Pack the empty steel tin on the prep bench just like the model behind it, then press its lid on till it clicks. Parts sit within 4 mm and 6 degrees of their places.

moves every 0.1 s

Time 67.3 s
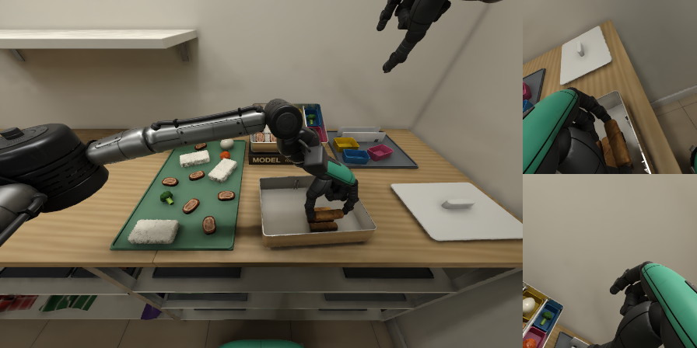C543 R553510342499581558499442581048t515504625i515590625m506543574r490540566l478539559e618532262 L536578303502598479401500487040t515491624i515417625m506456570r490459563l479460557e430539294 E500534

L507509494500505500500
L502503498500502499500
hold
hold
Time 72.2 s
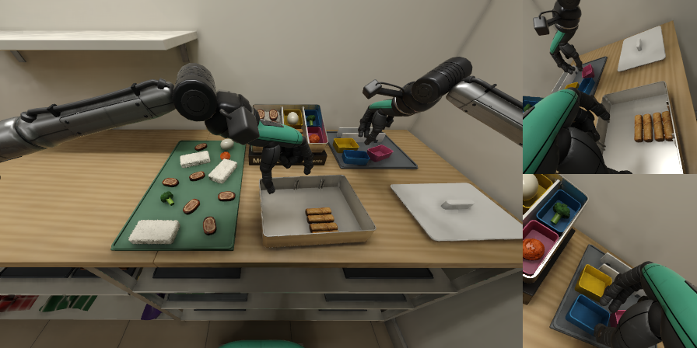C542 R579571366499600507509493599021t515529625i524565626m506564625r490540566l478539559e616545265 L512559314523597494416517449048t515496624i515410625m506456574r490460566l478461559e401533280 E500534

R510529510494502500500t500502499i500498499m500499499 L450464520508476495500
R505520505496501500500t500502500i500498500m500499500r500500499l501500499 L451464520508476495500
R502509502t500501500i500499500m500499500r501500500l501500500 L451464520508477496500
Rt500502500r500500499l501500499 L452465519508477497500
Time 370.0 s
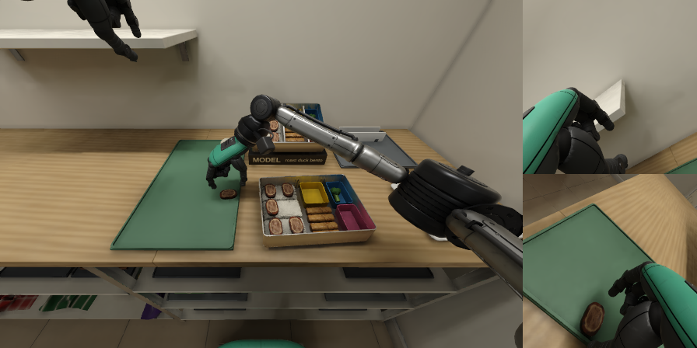C543 R477587331498600499401498484042t515508625i515585626m506544575r490540566l479539559e569553293 L444509342500582558503558419020t516478624i515428626m506457574r490460566l479461560e380518249 E500534

R500524499
R500519500
R500512500
R500506499
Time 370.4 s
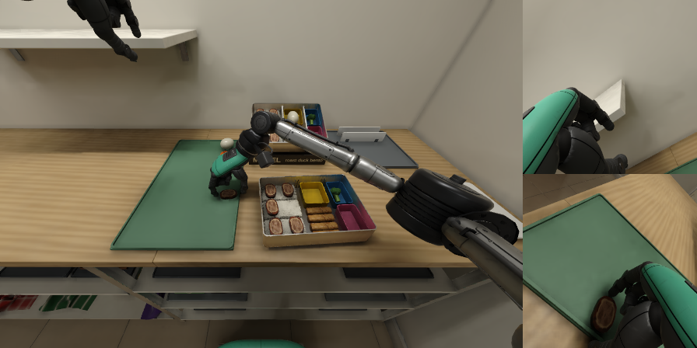C543 R477594331498600499401498484042t515508625i515585626m506544575r490540566l479539559e569557292 L444509342500582558503558419020t516478624i515428626m506457574r490460566l479461560e380518249 E500534

R500502499
hold
Ri500500499
hold
R500500500
Rt500502500i500497500
Rt500504500i500494501
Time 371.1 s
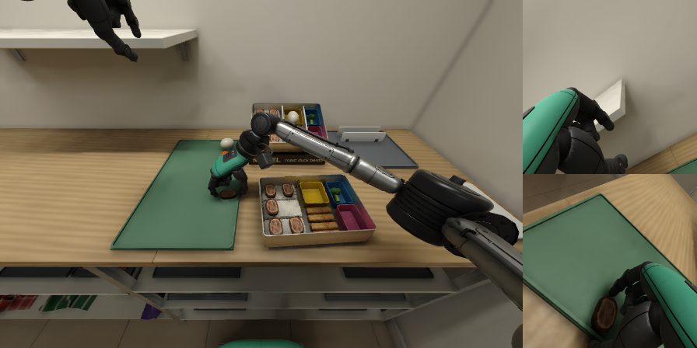C543 R477595331498600499401498484041t515508625i515585625m506544575r490540566l479539559e569558292 L444509342500582558503558419020t516478624i515428626m506457574r490460566l479461560e380518250 E500534

hold
Rt500504500i500495500
Rt500503500i500496500
Rt500503500i500496500
Rt500503500i500495500
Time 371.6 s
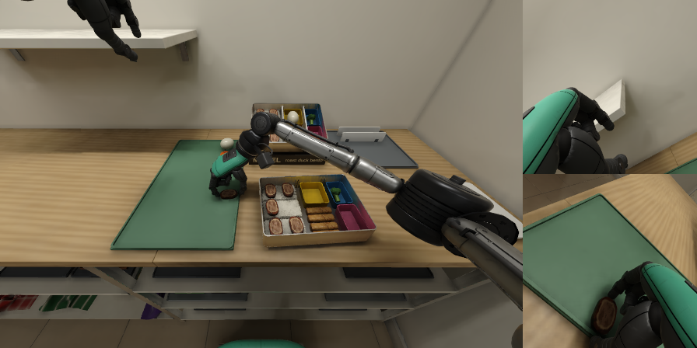C543 R477594331498600499401498484034t515513625i515581626m506544575r490540566l479539559e569558292 L444509342500582558503558419020t516478624i515428626m506457574r490460566l479461560e380518250 E500534

Rt500504500
Rt500499500i500495500
Rt500501500i500497500r500500499
Rm500500498r500500498l500500499
Rt500503500
Rm500500498r500500498
Rl500500499
Rm500500499
R500499500
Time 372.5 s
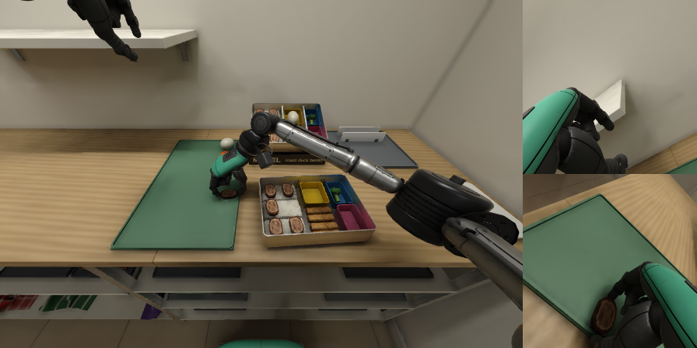C543 R477594331498600499401498484033t515514625i515580626m506544572r491540564l478539558e569558292 L444509342500582558503558419020t516478624i515428626m506457574r490460566l479461560e380518250 E500534

R500494500
R500488500e501491502
R500479500t500502499i501496499
R500474500500500499500t500502499
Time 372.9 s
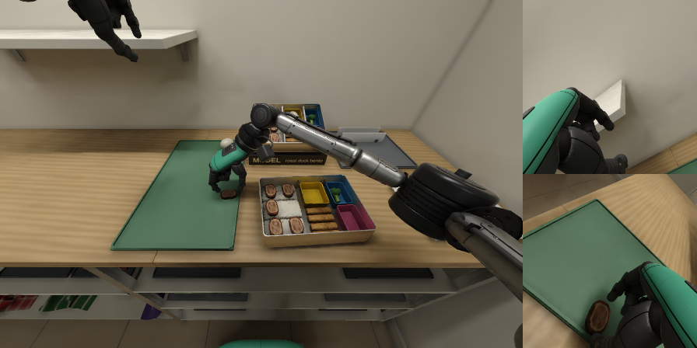C543 R477589331498600499401498484028t515517624i515576625m506544572r491540564l478539558e570555293 L444509342500582558503558419020t516478624i515428626m506457574r490460566l479461560e380518250 E500534

R500481500t500502500i500497500
Rt500499500i500501500m500500503r500500502l500500502
Rt500504500i500496500
hold
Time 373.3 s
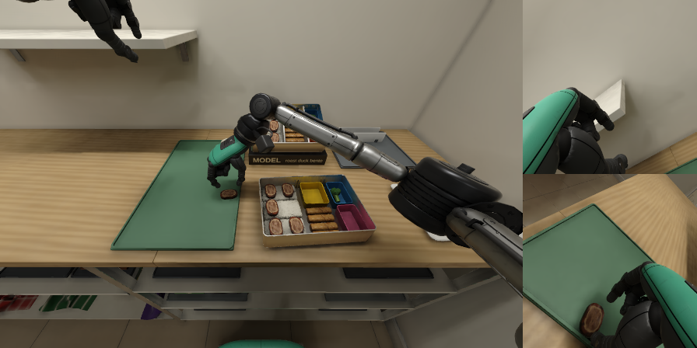C543 R477585331499600499401499484025t515519624i515574625m506543574r491540565l478539559e569553294 L444509342500582558503558419020t516478624i515428626m506457574r490460566l479461560e380518249 E500534

Rt500505500
Rt500504500i500496500
hold
Rt500503500i500496500
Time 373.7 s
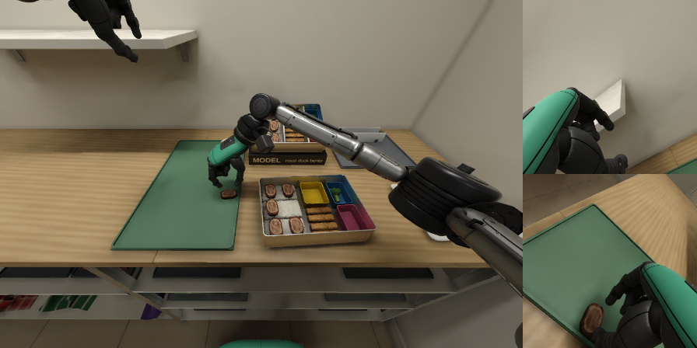C543 R477585331499600499401499484018t515523624i516570625m506543574r491540566l478539560e569553294 L444509342500582558503558419020t516478624i515428626m506457574r490460566l479461560e380518250 E500534

Rt499503500i499496500
R500497500t499503500
R500492500t500504500i500496500
R500487500t500504500i500496500
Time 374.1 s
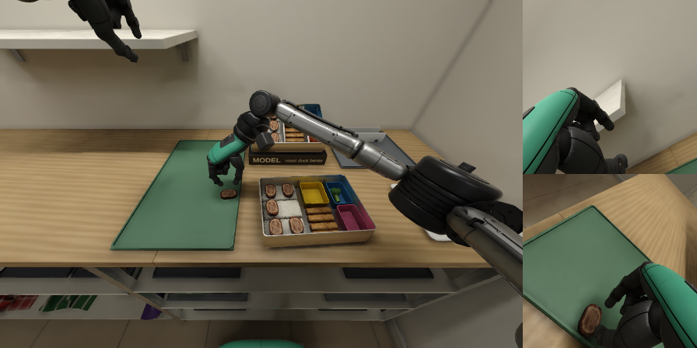C543 R477583332499600499401499484013t515527624i515566625m506543574r491540566l478539560e569552294 L444509342500582558503558419020t516478624i515428626m506457574r490460566l479461560e380518249 E500534

R500484499t500501500i500498500
R499486499t500492500i500509500
R497492500500498500500t500486500i500515500
R497498501t500482500i500519500
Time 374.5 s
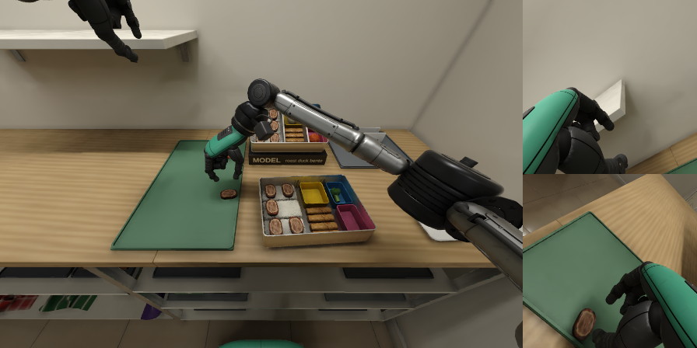C543 R476579331499600499401499483026t515519624i515575625m506544575r491540566l478539560e568550294 L444509342500582558503558419020t516478624i515428626m506457574r490460566l479461560e380518250 E500534

hold
Ri500507500
Rt500497500
hold
hold
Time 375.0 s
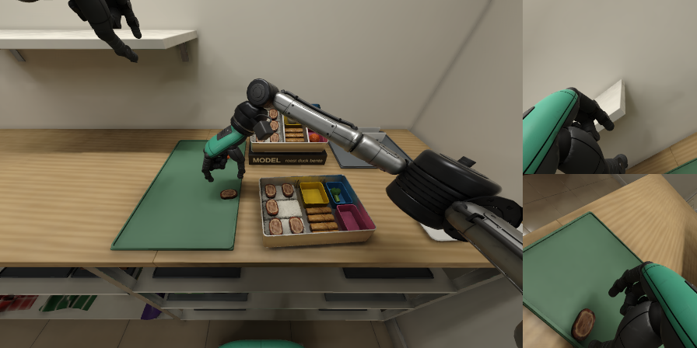C543 R476579332499600499402499483041t515508624i515585625m506544575r491540566l478539560e567550295 L444509342500582558503558419020t516478624i515428626m506457574r490460566l479461560e380518250 E500534

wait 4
R502506500500501500500
R503512500500501501500
R503519499500501501500
R502522500
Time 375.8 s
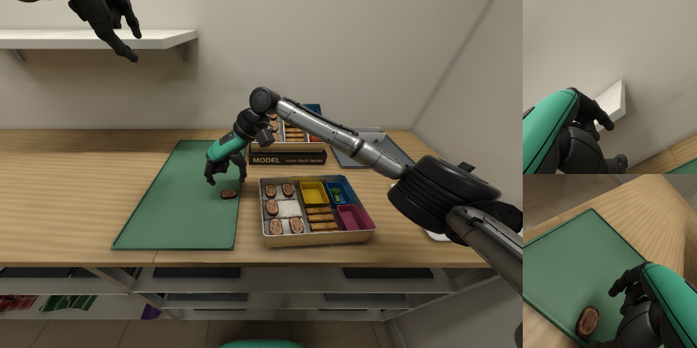C543 R477584332498600499401498484041t515508624i515585625m506544575r491540566l478539560e569552294 L444509342500582558503558419020t516478624i515428626m506457574r490460566l479461560e380518250 E500534

R501525499
R500524500
R500519500
R500513500
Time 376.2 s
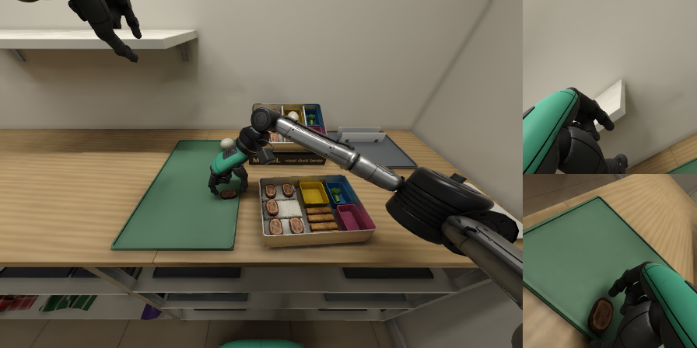C543 R477593332498600498401498484041t515508624i515585625m506544575r491540566l478539560e569557292 L444509342500582558503558419020t516478624i515428626m506457574r490460566l479461560e380518249 E500534

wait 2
R500500500
hold
Rt500504500i500497500
Rt500506500i500495500
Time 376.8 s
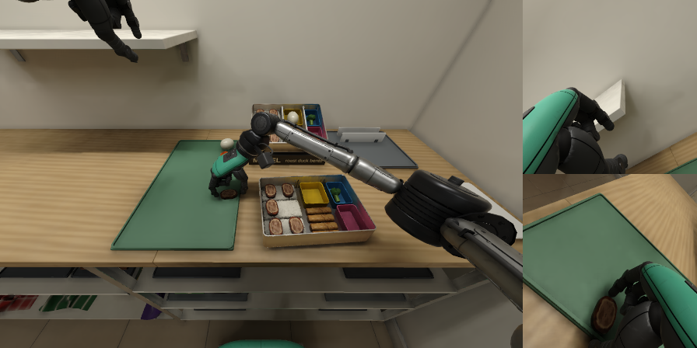C543 R477595332498600499401498484039t515510624i515584625m506544575r491540566l478539560e569558292 L444509342500582558503558419020t516478624i515428626m506457574r490460566l479461560e380518250 E500534

hold
Rt500504500i500495500
Rt500503500i500495500
Rt500498500i500495500
Ri500495500
Ri500495500
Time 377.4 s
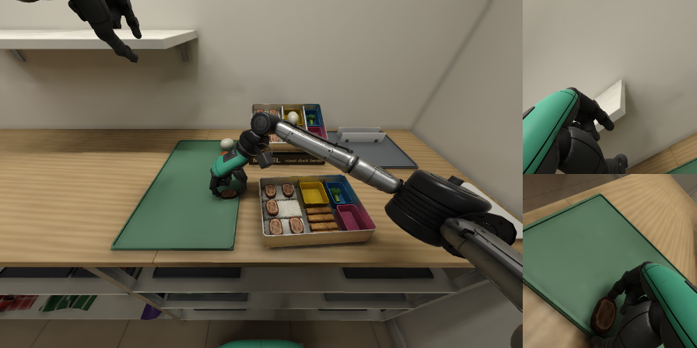C543 R477595332498600499401498484035t515512624i515580626m506544575r491540566l478539560e569558292 L444509342500582558503558419020t516478624i515428626m506457574r490460566l479461560e380518250 E500534

Rt500503500i500498500m500500499l501500499
Rm500500498r500500499
Rr499500498l500500498
Ri500498500m500500498
Rl500500499
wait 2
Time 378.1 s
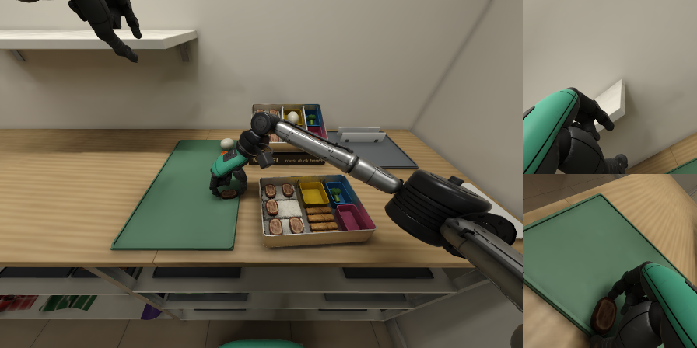C543 R477595332498600499401498484033t515514624i515580626m506544572r490540564l479540558e569558292 L444509342500582558503558419020t516478624i515428626m506457574r490460566l479461560e380518250 E500534

R500495500i500497500
R500488500e501491503
R500478500501500499500m500500499
R500473499t500502500i500497500
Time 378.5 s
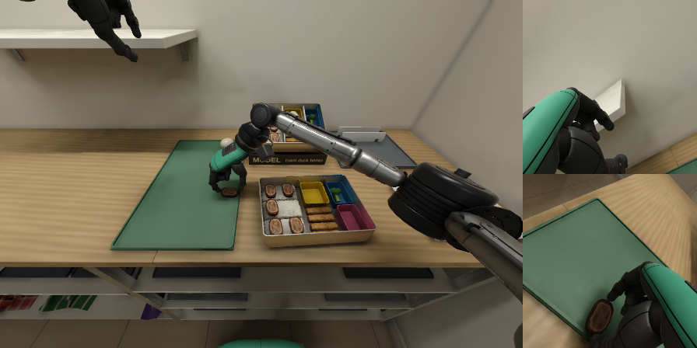C543 R477589332499600499401499484030t515515624i515577626m506544571r490540564l479540558e569555293 L444509342500582558503558418020t516478624i515428626m506457574r490460566l479461560e380518249 E500534

R499476499t500503500
Ri500498500
R500497500t500502500i500496500m500500503r500500502l500499502
Rt500504500i500494500
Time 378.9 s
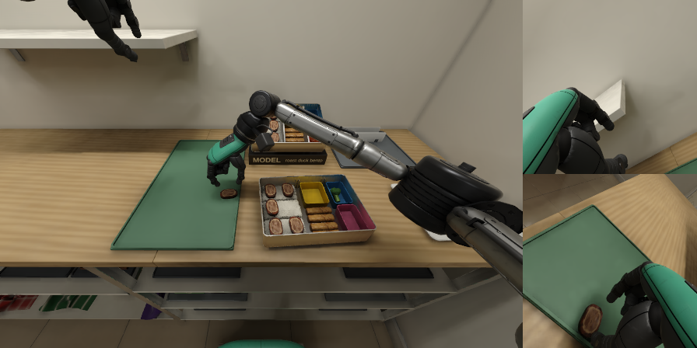C543 R477584331499600499401499484026t515518624i515574626m506543572r490540565l478539559e569552294 L444509342500582558503558419020t516478624i515428626m506457574r490460566l479461560e380518250 E500534

Rt500504500i500494500m500500503
R500499500t500504500i500494500
Rt500504500i500494500
Rt500504500i500493500
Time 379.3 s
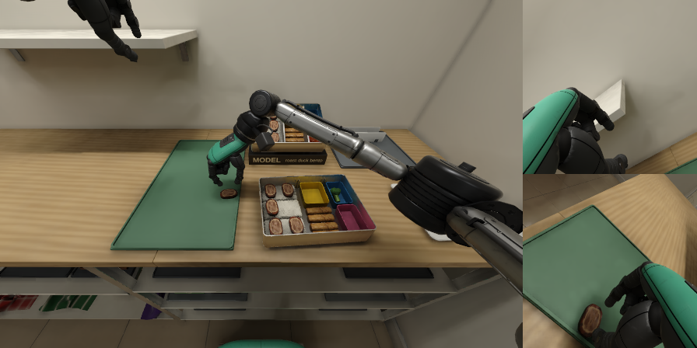C543 R477584332499600499401499484017t515523624i515567626m506543574r490540566l478539560e569552294 L444509342500582558503558419020t516478624i515428626m506457574r490460566l479461560e380518250 E500534

Rt500504500i500493500
R500499500t500505500i501493500
R500496499t500505500i501493500
R500491499t500505500i501493500
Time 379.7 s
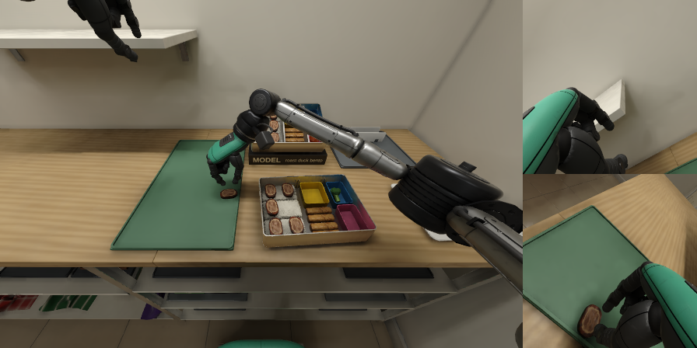C543 R477583331499600499401499484008t515528625i516558626m506544574r490540566l478539560e569552294 L444509342500582558503558419020t516478624i515428626m506457574r490460566l479461560e380518249 E500534

R500487500t500505500i501493500
R499487500t499500500i499506500
R498492501t500493500i499515499
R497497501499499500500t499486500i498523500
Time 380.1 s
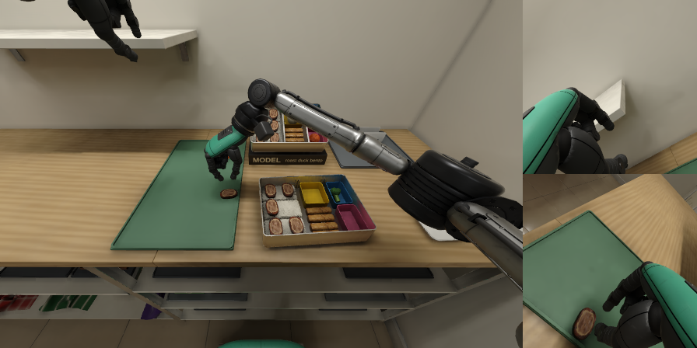C543 R476579332499600499401499484012t515527625i516564626m506544574r490540566l478539560e568550294 L444509342500582558503558419020t516478624i515428626m506457574r490460566l479461560e380518250 E500534

Rt500483500i499521499
R499500500t500484500i500517500
Ri500509499
hold
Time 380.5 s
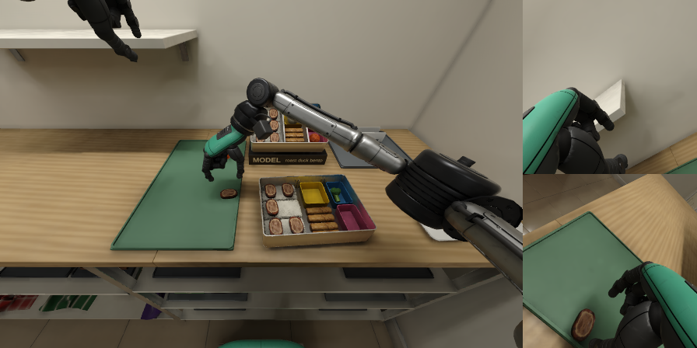C543 R476579332499600498401499483040t515510625i515584626m506544574r490540566l478539560e567550295 L444509342500582558503558419020t516478624i515428626m506457574r490460566l479461560e380518249 E500534

hold
hold
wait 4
R502506500501501500500
R504512500501502501500
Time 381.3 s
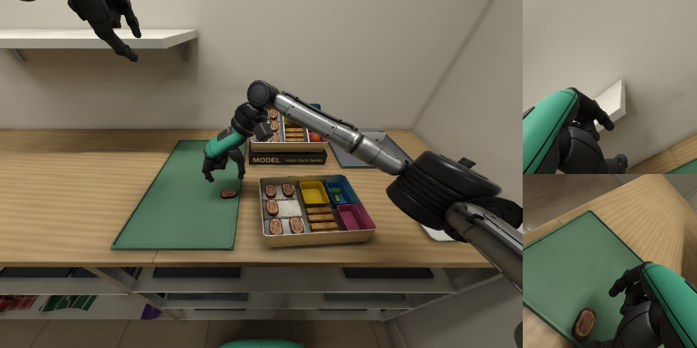C543 R476581332499600499401499484041t515508625i515585625m506544574r490540566l478539560e568550294 L444509342500582558503558419020t516478624i515428626m506457574r490460566l479461560e380518250 E500534

R504519500
R502522500
R500525499
R500524500
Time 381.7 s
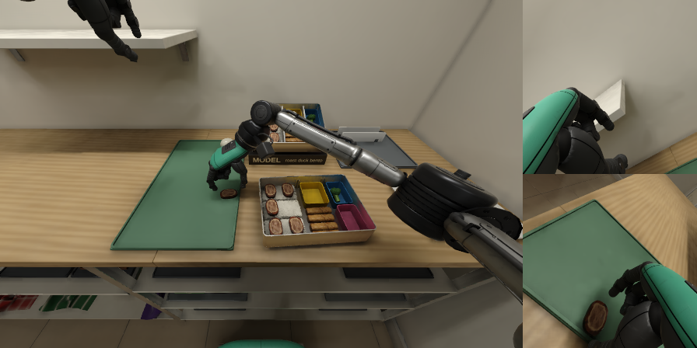C543 R477590332498600499401498485041t515508625i515585625m506544574r490540566l478539560e569555293 L444509342500582558503558419020t516478624i515428626m506457574r490460566l479461560e380518249 E500534

R500519500
R500512500
R500506499
hold
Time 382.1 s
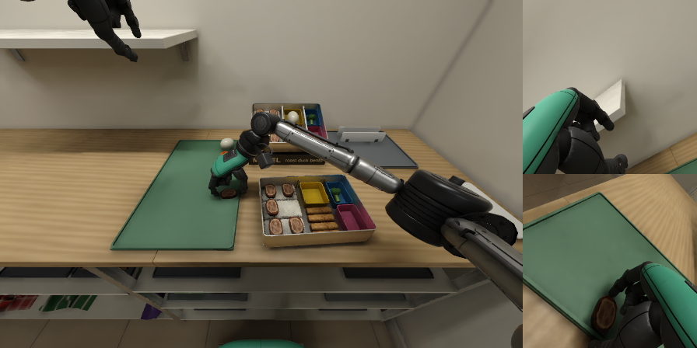C543 R477595332498600499401498485041t515508625i515585625m506544574r490540566l478539560e569558292 L444509342500582558503558419020t516478624i515428626m506457574r490460566l479461560e380518250 E500534

hold
R500500500t500503500i500497500
Rt500505500i500494500
hold
Rt500504500i500494500
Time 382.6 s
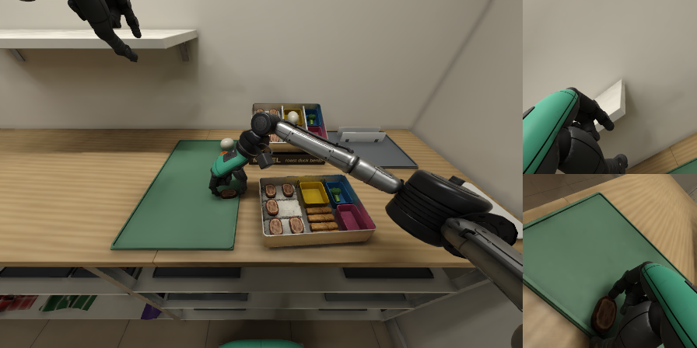C543 R477595332498600499401498485035t515513625i515581625m506544574r490540566l478539560e569558292 L444509342500582558503558419020t516478624i515428626m506457574r490460566l479461560e380518250 E500534

Rt500503500i500495500
Ri500495500
Rt500498500i500495500
Rt500501500i501498500m500500499
Rm500500498r500500499l501501499
Ri501498500l501501498
Rm500500498r500501498
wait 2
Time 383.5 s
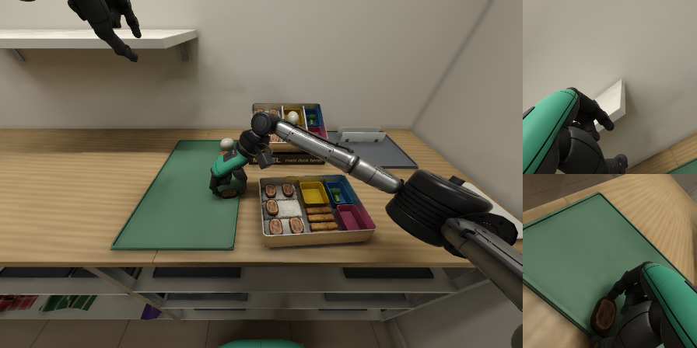C543 R477595332498600499401498485033t515514625i515580625m506544572r490541564l479540558e569558292 L444509342500582558503558419020t516478624i515428626m506457574r490460566l479461560e380518250 E500534

R500494500i500497500
R500487500
R500478500500500499500t500502500e499487504
R500473500i500497500e499484505
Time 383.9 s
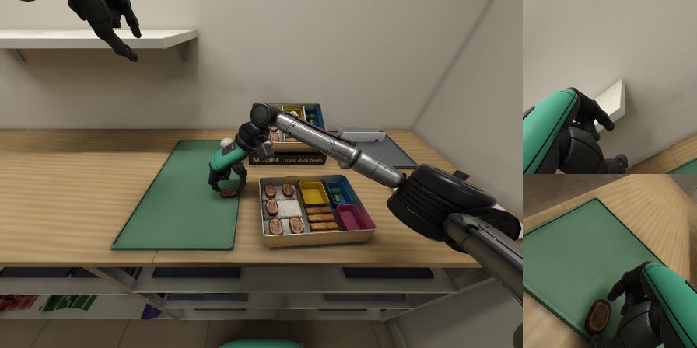C543 R477589332499600499401499485031t515515625i515577625m506544572r490541564l479540558e569555293 L444509342500582558503558419020t516478624i515428626m506457574r490460566l479461560e380518249 E500534

R499477500t500502500e499487504
R500488499t500500499i500499500m500500503r500499502l500499502
Rt500505500i500495500
Rt500505500
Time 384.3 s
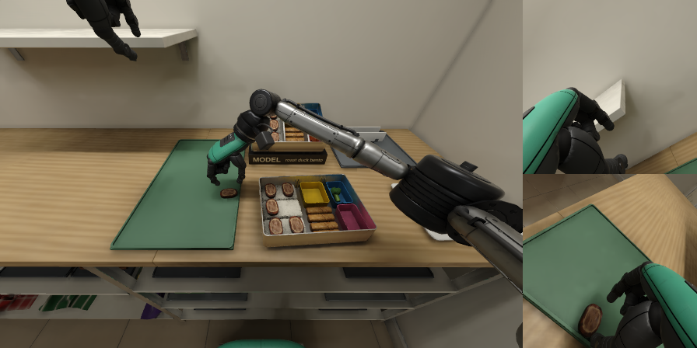C543 R477584332499600499401499485026t515518624i515574625m506543574r490540566l479539559e569552294 L444509342500582558503558419020t516478624i515428626m506457574r490460566l479461560e380518249 E500534

Ri500495500
Rt500505500i500495500
Rt500504500i500495500
Rt500504500i500495500
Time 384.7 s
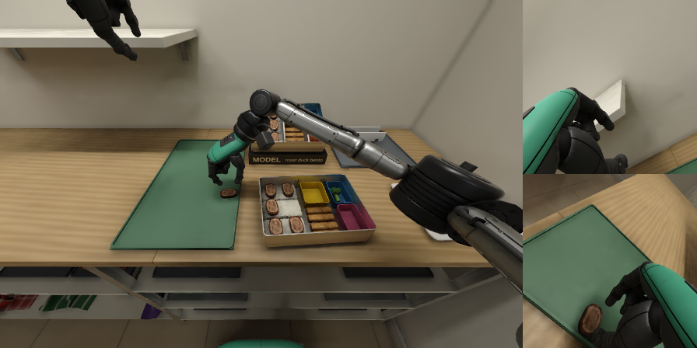C543 R477584332499600499401499485018t515523625i515568625m506543574r490540566l479539560e569552294 L444509342500582558503558419020t516478624i515428626m506457574r490460566l479461560e380518250 E500534

Rt500505500i500495500
Rt500505500i500495500
R500497500t500505500i500495500
R500493500t499505500i500494500
